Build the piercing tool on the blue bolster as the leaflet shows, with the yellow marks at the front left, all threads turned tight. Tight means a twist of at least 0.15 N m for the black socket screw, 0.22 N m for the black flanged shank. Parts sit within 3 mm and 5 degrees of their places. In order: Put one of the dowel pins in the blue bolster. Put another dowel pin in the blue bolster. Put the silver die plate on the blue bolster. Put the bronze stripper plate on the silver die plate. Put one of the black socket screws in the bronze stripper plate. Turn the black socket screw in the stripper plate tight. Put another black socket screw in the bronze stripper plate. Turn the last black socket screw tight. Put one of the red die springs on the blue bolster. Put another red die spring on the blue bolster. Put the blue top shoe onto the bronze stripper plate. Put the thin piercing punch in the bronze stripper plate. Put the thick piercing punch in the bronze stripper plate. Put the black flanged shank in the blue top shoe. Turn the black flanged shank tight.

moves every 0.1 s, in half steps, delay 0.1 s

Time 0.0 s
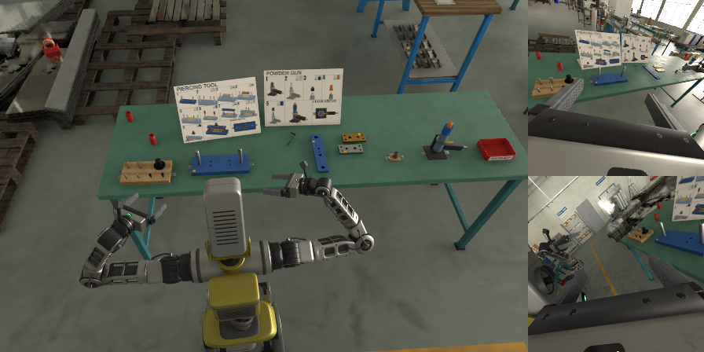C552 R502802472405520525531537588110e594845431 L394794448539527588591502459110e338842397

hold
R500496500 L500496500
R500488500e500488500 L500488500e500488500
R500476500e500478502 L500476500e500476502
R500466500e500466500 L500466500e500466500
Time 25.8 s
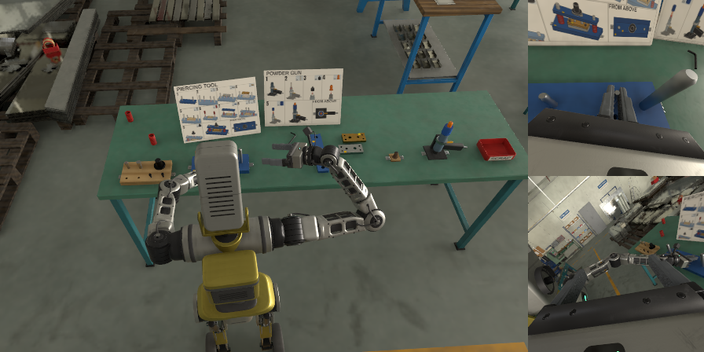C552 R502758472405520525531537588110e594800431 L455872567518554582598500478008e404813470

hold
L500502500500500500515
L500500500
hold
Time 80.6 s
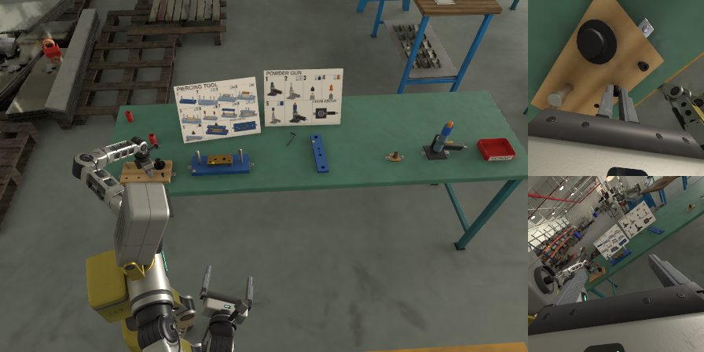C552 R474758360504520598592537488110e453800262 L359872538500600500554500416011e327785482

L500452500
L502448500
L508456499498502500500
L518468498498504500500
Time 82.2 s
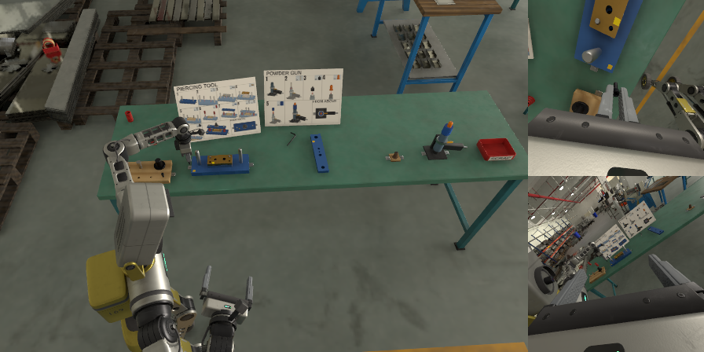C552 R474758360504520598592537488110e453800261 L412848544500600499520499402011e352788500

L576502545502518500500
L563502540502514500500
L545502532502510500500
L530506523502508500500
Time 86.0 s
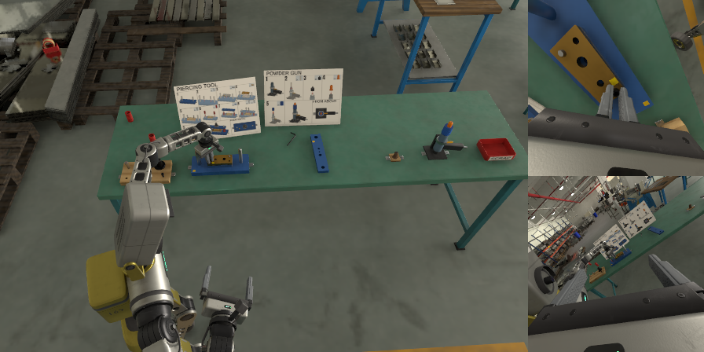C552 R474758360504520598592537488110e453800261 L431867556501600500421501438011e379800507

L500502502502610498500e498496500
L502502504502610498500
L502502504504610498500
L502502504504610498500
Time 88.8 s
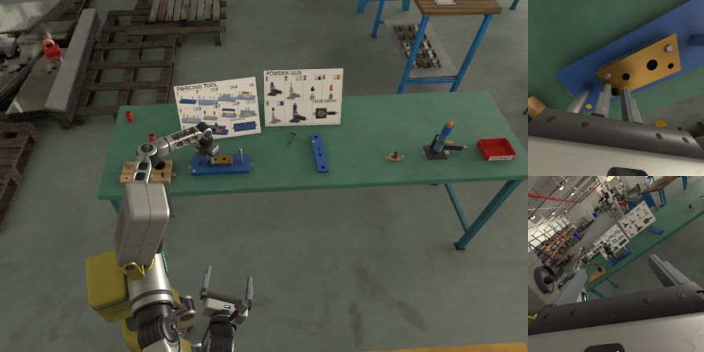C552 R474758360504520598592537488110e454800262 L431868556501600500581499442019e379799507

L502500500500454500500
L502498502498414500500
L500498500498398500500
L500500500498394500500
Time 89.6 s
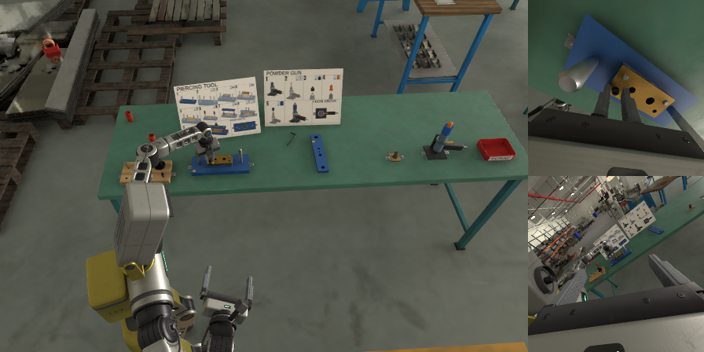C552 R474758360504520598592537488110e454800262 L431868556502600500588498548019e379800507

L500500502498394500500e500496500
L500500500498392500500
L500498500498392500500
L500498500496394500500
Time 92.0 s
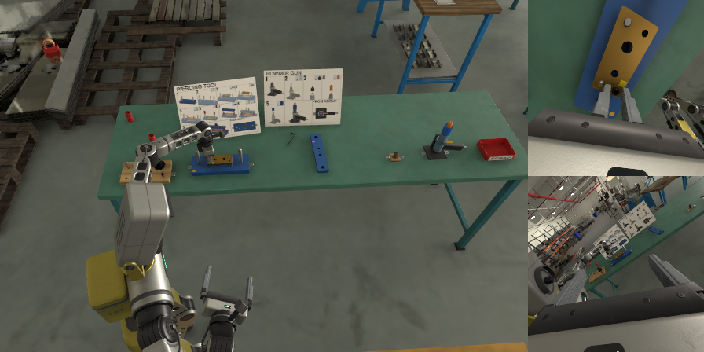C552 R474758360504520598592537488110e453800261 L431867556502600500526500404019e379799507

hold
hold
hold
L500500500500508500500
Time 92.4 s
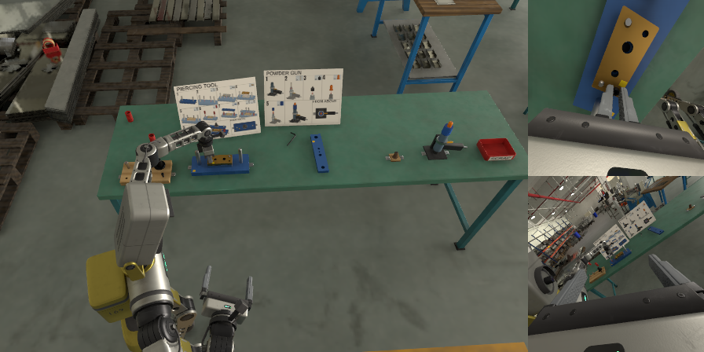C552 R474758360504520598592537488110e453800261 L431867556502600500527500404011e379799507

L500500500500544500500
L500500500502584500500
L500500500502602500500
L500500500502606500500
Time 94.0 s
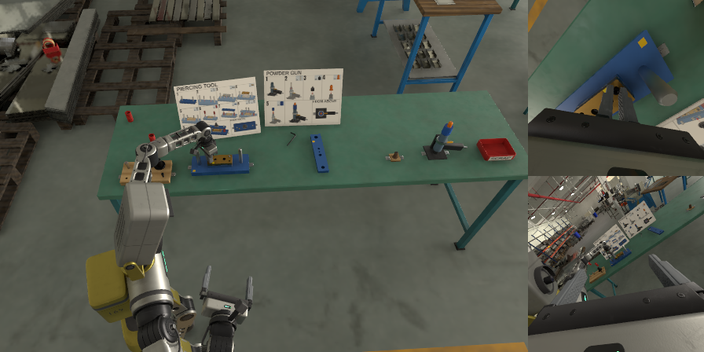C552 R474758360504520598592537488110e454800262 L431867556502600500444501583010e379799507

L502500500502608500500
L502500500502608500500
L502500500502606498500
L502500500502606498500
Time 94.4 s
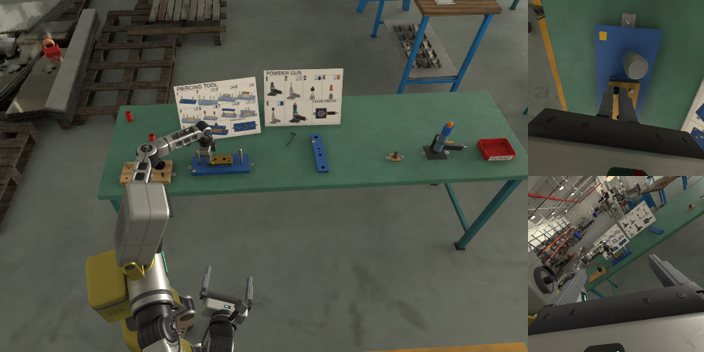C552 R474758360504520598592537488110e454800262 L431867556502600499521501598010e379800507

L502500500504606498500
L502500500504606498500e500496502
L502500500502606500500
L502500500502606500500
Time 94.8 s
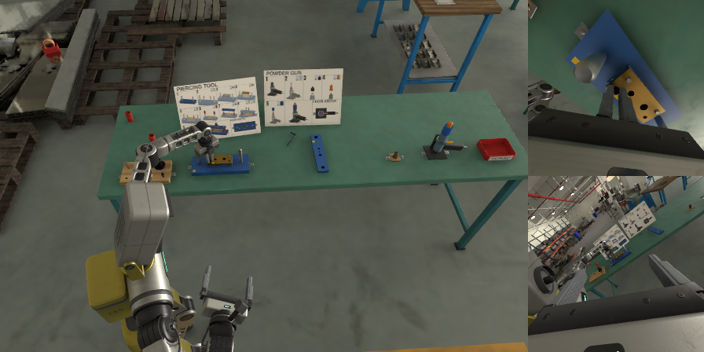C552 R474758360504520598592537488110e454800262 L431867556501600499584499554010e379800507

L502500500502608498500
L502500500502608498500
L502500500502606498500
L502500500502598498500
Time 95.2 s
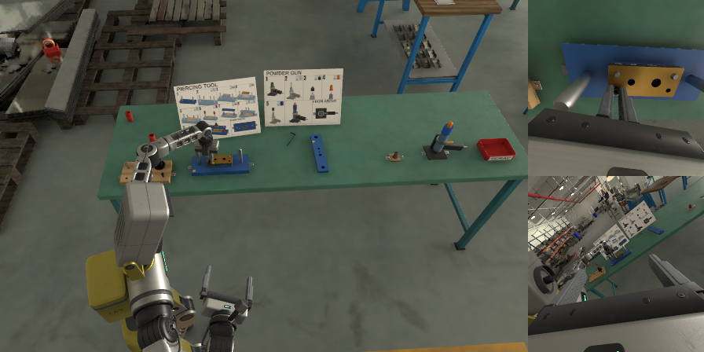C552 R474758360504520598592537488110e454800262 L431867556501600499597499477010e379800507

L502500500502562498500
Le498490502
L502500500500504498500
hold
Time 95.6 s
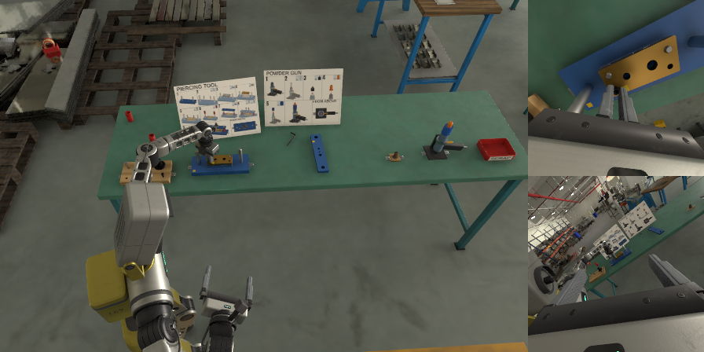C552 R473758360504520598592537489110e454800262 L431867556501600500582499443010e379799507

hold
L502500500500498500510
L502500500500498500509
hold
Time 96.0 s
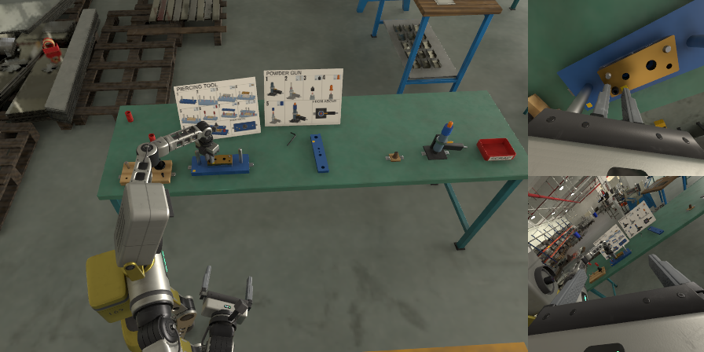C552 R474758360504520598592537488110e453800261 L431867556501600500582499443020e380799507

hold
L498500500500494500500
L500500500500456500500
L500500500498416500500
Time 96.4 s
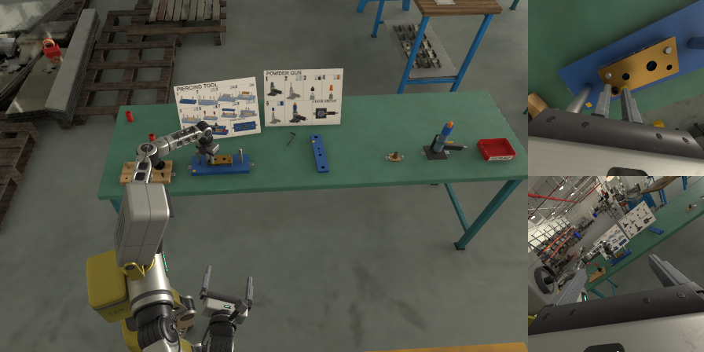C552 R474758360504520598592537488110e453800261 L431867556501600500585499448019e379799507

L500502500498396500500
L500502500498394500500
L500500500498394500500
L500498500498394500500
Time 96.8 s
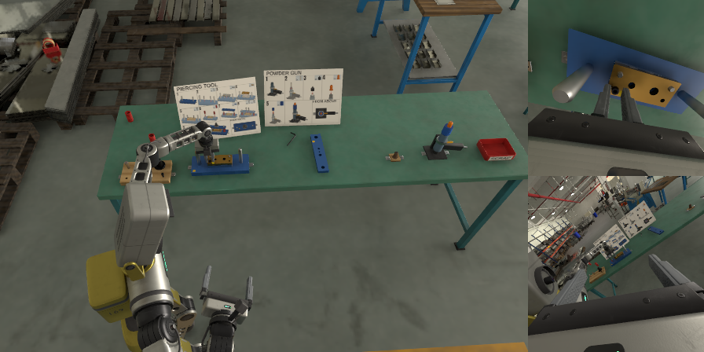C552 R474758360504520598592537488110e453800261 L431867556502600499598498521019e379799507

L500500500498394502500
L498500500498394502500
L500500500498392500500
L500500500498392500500
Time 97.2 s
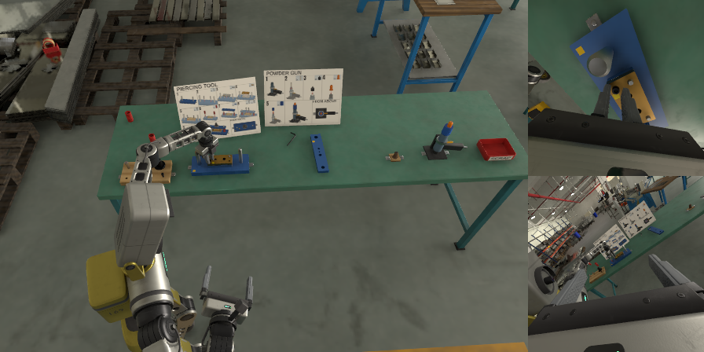C552 R474758360504520598592537488110e453800261 L431867556502600500553499585019e379800507

L500500500498394500500e502494502
L500500500498394500500
L500500500498394500500
L500500500498394500500
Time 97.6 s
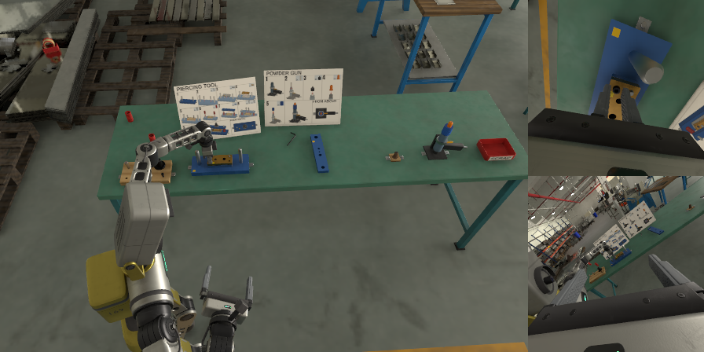C552 R474758360504520598592537488110e454800262 L431867556502600500476500597019e379799507

L500500500498394500500
L500500500498394500500
L500500500498394500500
L500500500496394500500
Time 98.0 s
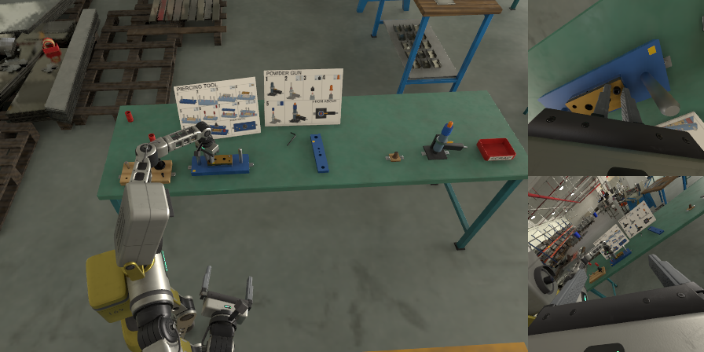C552 R474758360504520598592537488110e454800262 L431867556502600501414501551019e378799507

L500500500496392500500
L500500500498392500500e502494502
L500500500498394500500
L500500500498394500500
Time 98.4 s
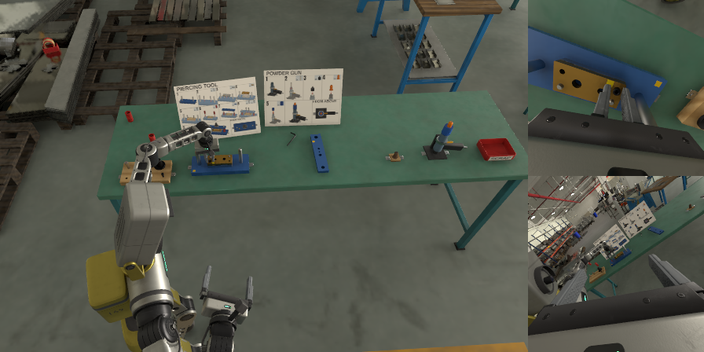C552 R474758360504520598592537488110e454800262 L431867556502600500404502474019e379799507

L498500500498394502500
L500500500498394500500
L500500500498394500500
L500500500498394500500
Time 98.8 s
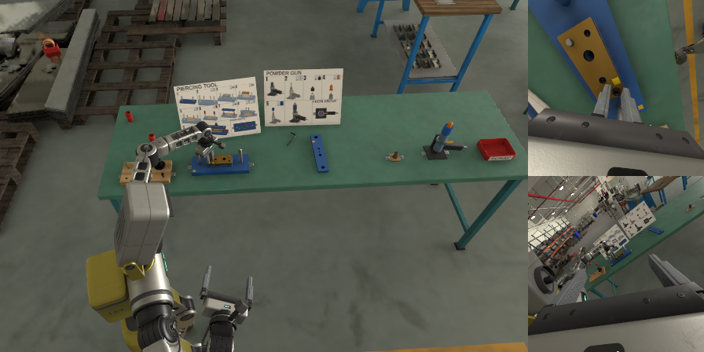C552 R474758360504520598592537488110e454800262 L431867556502600500452501413019e379799507

L500500500498394500500
L500500500498400500500
L500500500500438500500
L500500500500478500500
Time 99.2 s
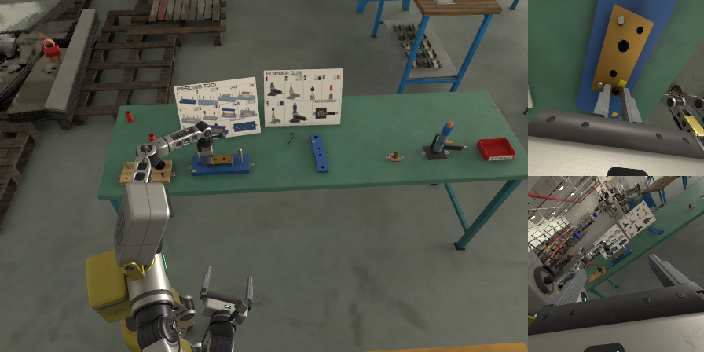C552 R474758360504520598592537488110e454800262 L431867556502600500523500403019e379800507

hold
L500500500500500500481
hold
hold
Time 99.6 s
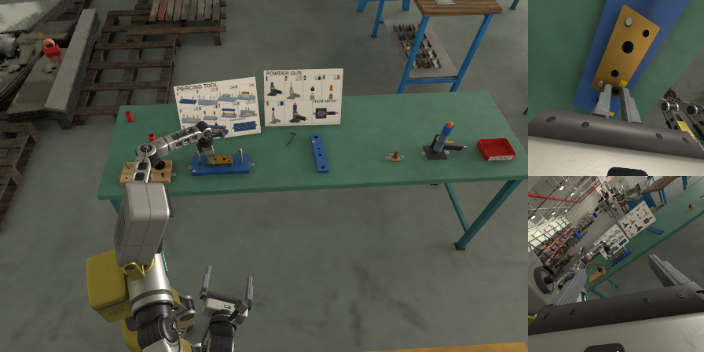C552 R474758360504520598592537488110e454800262 L431867556502600500527500404012e379800507

hold
L500500500500508500500
L500500500500544500500
L500500500502584500500e502494502
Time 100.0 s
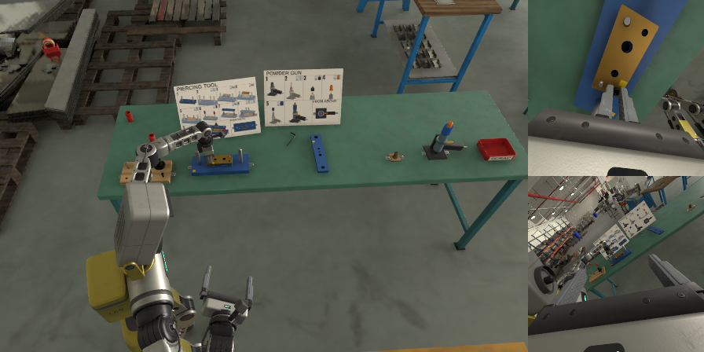C552 R474758360504520598592537488110e454800262 L431867556502600500521500402011e379800507

L500500500502602500500
L500500500502606500500
L500500500502606500500
L500500500502606500500
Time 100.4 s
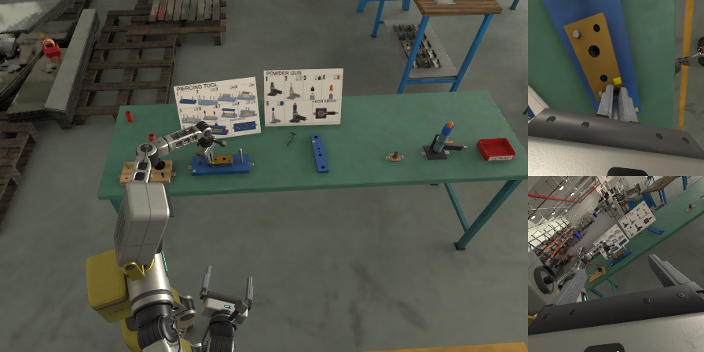C552 R474758360504520598592537488110e454800262 L431867556501600500448501415011e379799507

L502500502504606498500
L502500502504606498500
L502500502502606498500
L502500502502606498500
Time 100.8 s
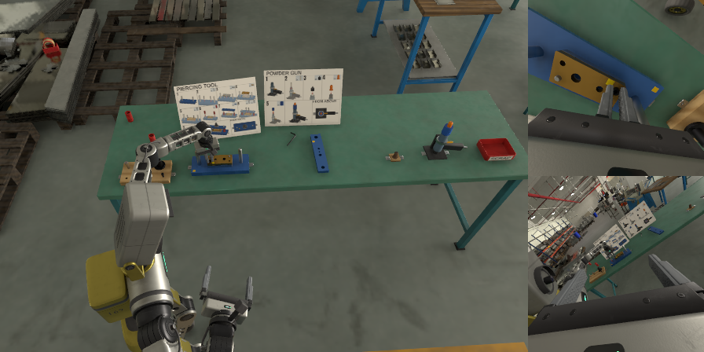C552 R473758360504520598592537488110e454800262 L431867556501600500403501477011e379800507

L502500502502606498500e498492500
L502500502504608498500
L504500502502608498500
L504500502502606498500
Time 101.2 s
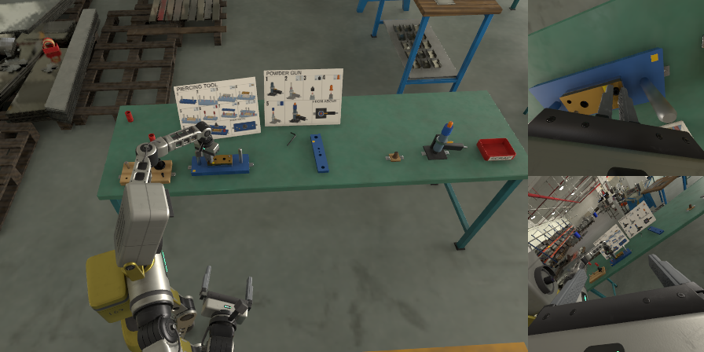C552 R473758360504520598592537489110e454800262 L431867556501600500416501555011e379799507

L504500502502606498500
L504500500502606498500
L504500500502606498500
L502500500502606498500
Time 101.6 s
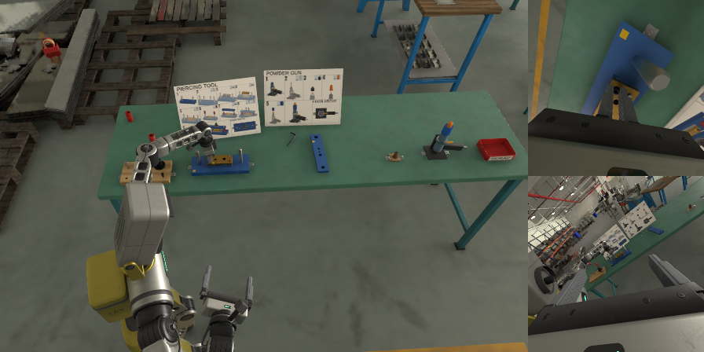C552 R474758360504520598592537488110e453800262 L431867556501600500480501598010e379800507

L502500500502606498500
L502500500502606498500
L502500500502608500500
L502500500502608500500e504496500
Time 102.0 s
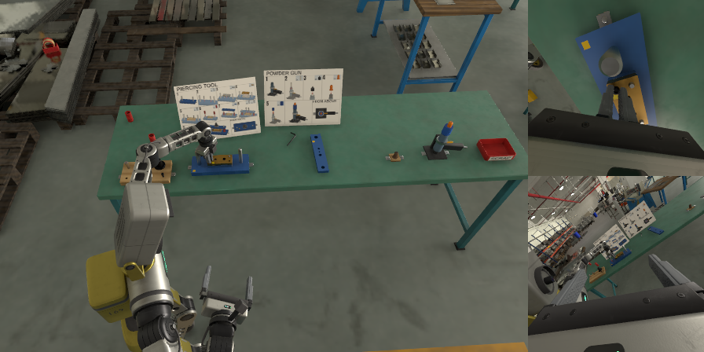C552 R474758360504520598592537488110e453800262 L431867556502600499556500583010e379800507

L502500500502606498500
L502500500502606498500
L502500500504606498500
L502500500504606498500
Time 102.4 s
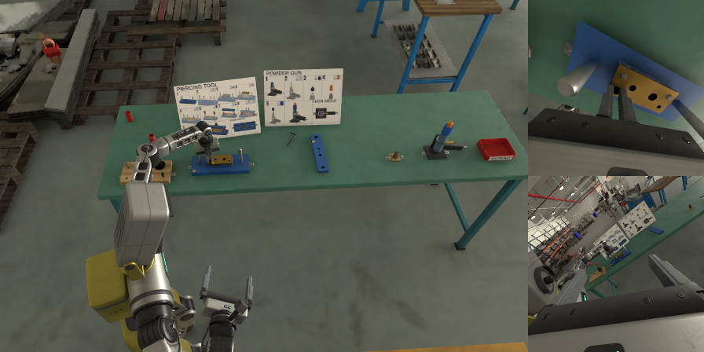C552 R474758360504520598592537488110e454800262 L431867556501600499599499517010e380800507

L502500500502606498500
L502500500502600498500
L502500500502562498500
L502500500500522498500
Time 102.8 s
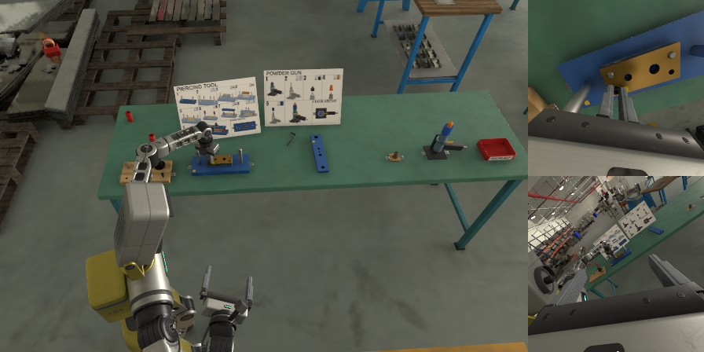C552 R474758360504520598592537488110e454800262 L431867556501600500585499447010e379800507

hold
hold
L502500500500500500510
L502500500500500500509
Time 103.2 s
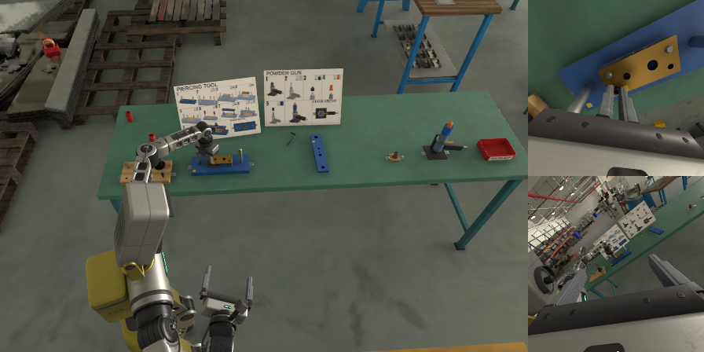C552 R474758360504520598592537488110e454800262 L431867556501600500582499443011e379800507

hold
hold
L500500500500492500500
L500500500500454500500e498494500
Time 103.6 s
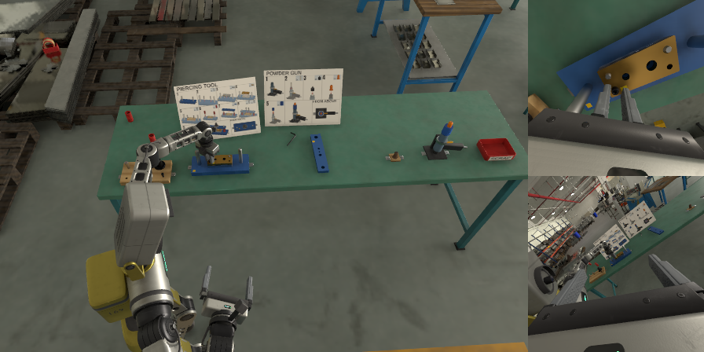C552 R474758360504520598592537488110e454800262 L431867556501600500582499443019e379800507

L500500500498416500500
L500500500498398500500
L500502500498394500500
L500500500498394500500
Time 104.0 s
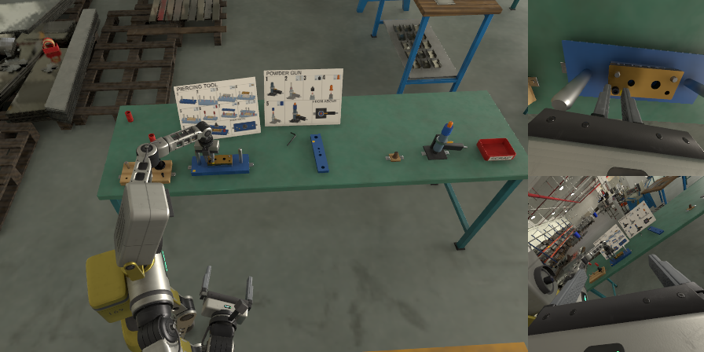C552 R474758360504520598592537488110e454800262 L431867556501600500600499501019e379800507

L500500500498394500500
L500500500498394500500
L500500500498394500500e498496500
L500500500498394500500
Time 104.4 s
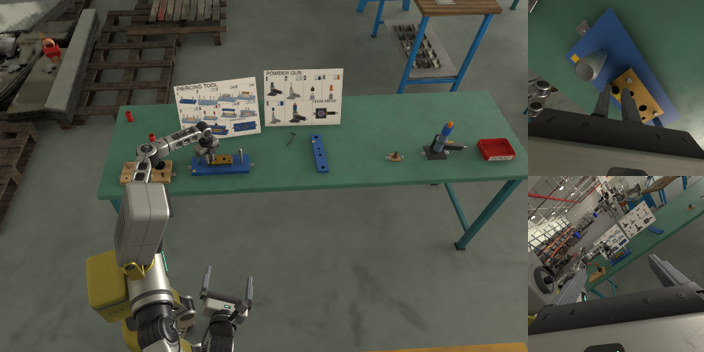C552 R474758360504520598592537488110e454800262 L431867556502600500569499572019e379800507

L500500500498394500500
L500500500498394500500
L500500500498394500500
L500500500496394500500
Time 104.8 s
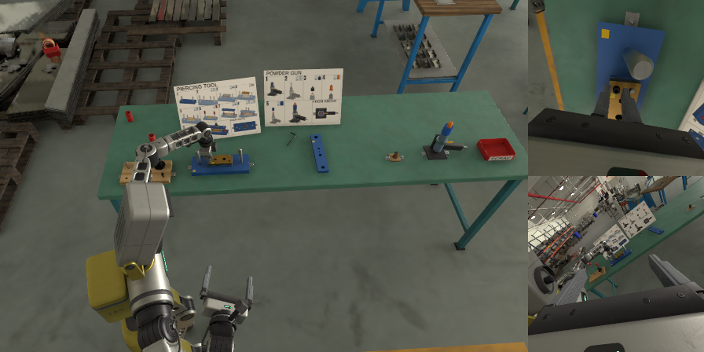C552 R474758360504520598592537488110e454800262 L431867556502600500496500600019e379800507

L500500500496394500500e504494502
L500500500498394500500
L500498502498392500500
L498500500498392500500
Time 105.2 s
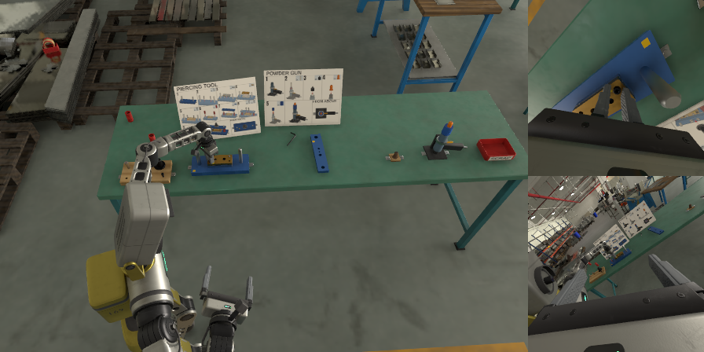C552 R474758360504520598592537488110e454800262 L431867556503600500426502567019e379799507

L500500500498394502500
L500500500498394502500
L500500500498394500500
L500500500498394500500
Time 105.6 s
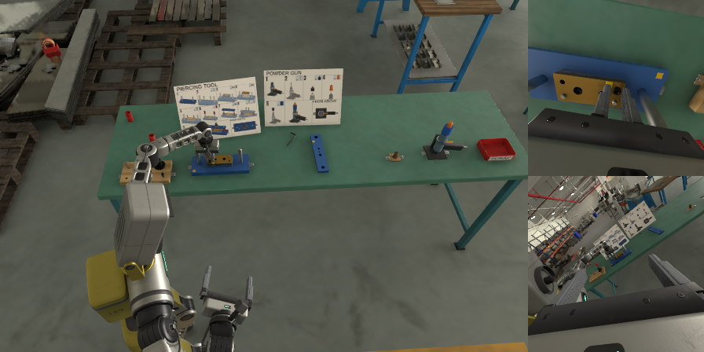C552 R474758360504520598592537488110e454800262 L431867556501600501400501493019e379800507

L500500500498394500500
L500500500498394500500
L500500500498394500500e500494500
L500500500498394500500
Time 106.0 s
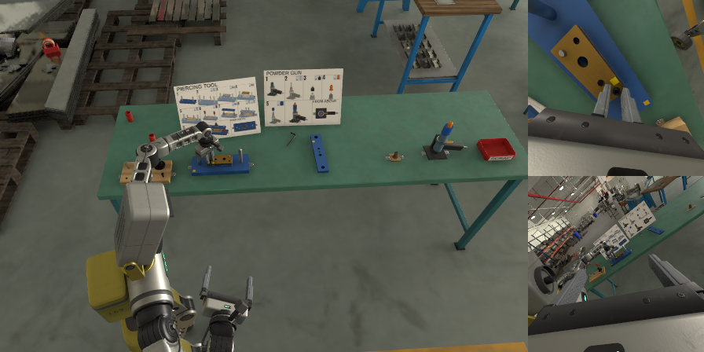C552 R474758360504520598592537488110e454800262 L431867556501600500435501424019e379800507

L500500500498394500500
L500502500498394500500
L500500500498402500500
L500500500500438500500
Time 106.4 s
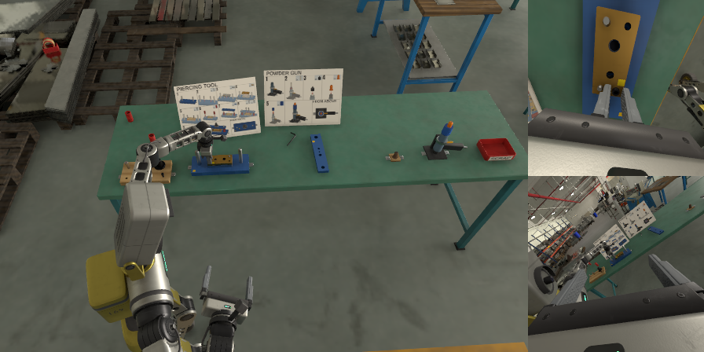C552 R474758360504520598592537488110e454800262 L431867556501600500508500400019e379800507

hold
L500500500500496500500
L500500500500500500481
hold
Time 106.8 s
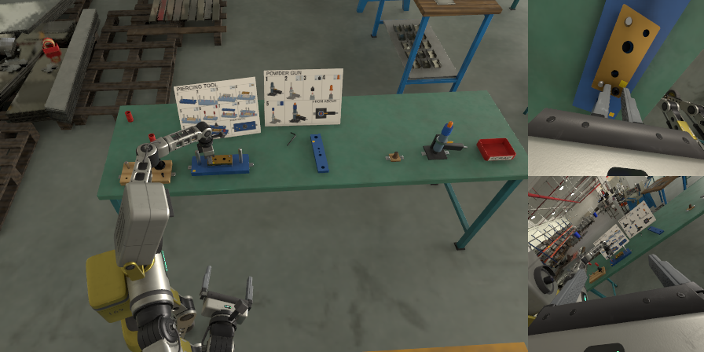C552 R474758360504520598592537488110e454800262 L431867556501600500527500404019e379800507

hold
hold
L500500500500508500500
L500500500500544500500
L500500500502584500500
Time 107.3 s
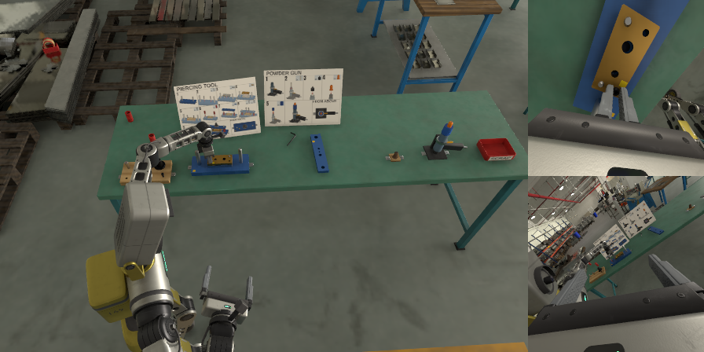C552 R474758360504520598592537488110e454800262 L431867556501600500524500403012e379800507

L500500500502602500500
L500500500502606500500
L500500500502606500500e502494502
L500500500502606498500
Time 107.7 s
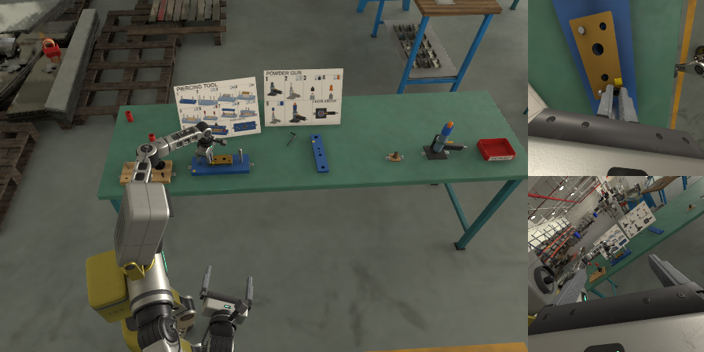C552 R474758360504520598592537488110e454800262 L431867556501600500456501410012e379800507

L502500502502606498500
L502500502504606498500
L502500502504606498500
L502500502502606500500
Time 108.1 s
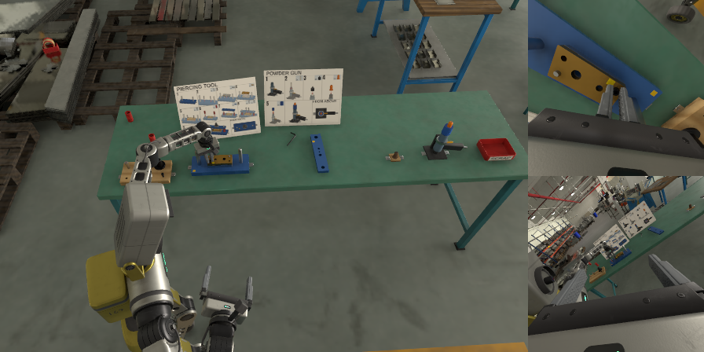C552 R473758360504520598592537489110e454800262 L431867556502600500405502469012e379799507

L502500502502606500500
L502500502504608498500
L504500502504608498500
L504500500502606498500
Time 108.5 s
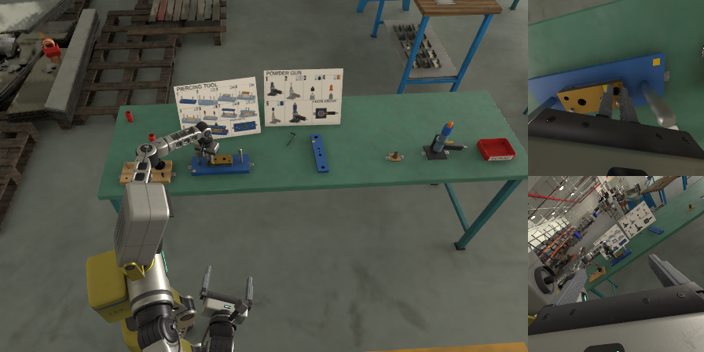C552 R474758360504520598592537488110e454800262 L431867556502600500411501546011e379800507

L502500500502606500500e502494500
L502500500502606500500
L502500500502606498500
L502500500502606498500
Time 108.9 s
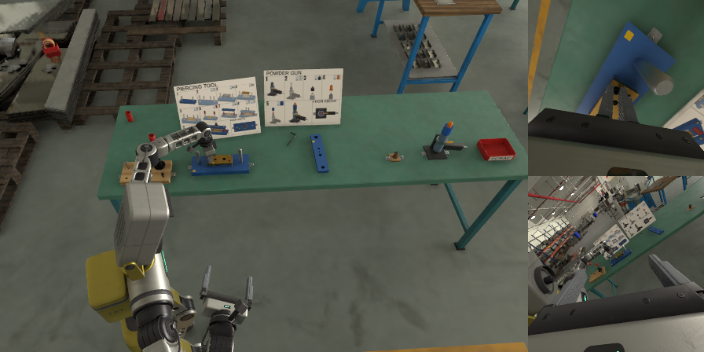C552 R474758360504520598592537488110e454800262 L431867556502600500471501596010e379799507

L502500500502606500500
L502500500502606500500
L502500500502608498500
L502500500502608498500
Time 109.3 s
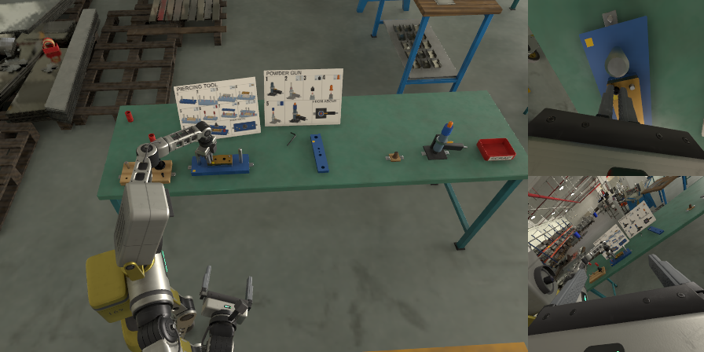C552 R474758360504520598592537488110e454800262 L431867556501600499548500588010e379800507

L502500500504606498500
L502500500504606498500e496496500
L502500500502606498500
L502500500502606500500
